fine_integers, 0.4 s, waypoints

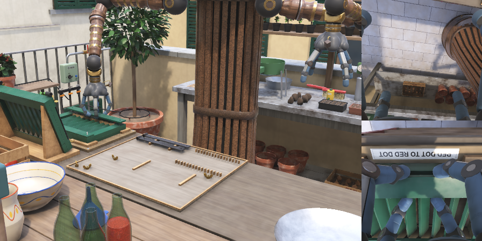R 294 -617 82, -1 -1 -100, 86 51 -1, 61, tips 0 -40 178, 40 -1 178, -2 40 178, -41 2 178. L 395 549 404, 0 0 -100, 63 -77 0, 195, tips 0 110 179, 110 0 179, 0 -110 179, -110 0 179. Base. Camera 2086 582 728, -89 -35 -31, -37 93 1
29426,-61749,8177,-15483,-27246,196,6071,0,-4028,17807,4000,-107,17781,-192,4003,17810,-4071,196,17787,39542,54868,40444,-29542,-10569,33,19540,0,10972,17885,10978,2,17881,0,-10974,17883,-10984,1,17879,0,0,0

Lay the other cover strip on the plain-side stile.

29426,-61749,7777,-15519,-27254,214,4535,-100,-3186,17507,2986,617,17423,600,2938,17439,-3005,-558,17418,39516,54885,40436,-29664,-10464,59,19540,0,10972,17885,10978,2,17881,0,-10974,17883,-10984,1,17878,-20,-9,-1
